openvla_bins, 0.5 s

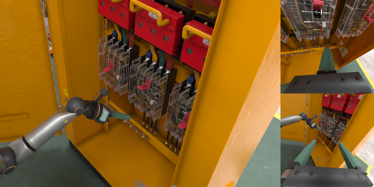R 42 254 678, -8 -51 86, 99 -17 -1, 80. L -54 94 1074, 73 22 64, 53 40 -74, 0. Camera 1537, 8 -76 -64

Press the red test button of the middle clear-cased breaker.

128 128 128 128 128 128 255 163 136 149 130 121 130 0
